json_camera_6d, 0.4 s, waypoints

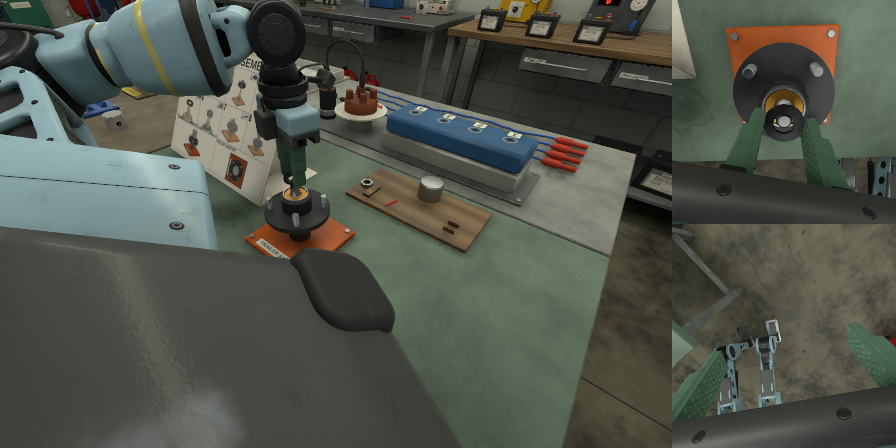R 401 249 -95, 0 74 67, 39 62 -69, 110. L -73 -87 515, 0 75 67, 56 55 -62, 34. Base. Head 67 42. Camera 437, 0 -74 -67
{"right": {"position": [0.401, 0.249, -0.095], "rotation": [0.922, -0.259, 0.288, 0.387, 0.616, -0.686], "gripper": 0.110}, "left": {"position": [-0.073, -0.087, 0.515], "rotation": [0.826, -0.375, 0.421, 0.564, 0.550, -0.616], "gripper": 0.034}, "base": [0.000, 0.000, 0.000], "head": [1.173, 0.731]}

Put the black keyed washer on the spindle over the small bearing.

{"right": {"position": [0.401, 0.249, -0.095], "rotation": [0.922, -0.259, 0.288, 0.388, 0.616, -0.686], "gripper": 0.110}, "left": {"position": [-0.073, -0.067, 0.532], "rotation": [0.826, -0.375, 0.421, 0.563, 0.551, -0.616], "gripper": 0.024}, "base": [0.000, 0.000, 0.000], "head": [1.173, 0.731]}
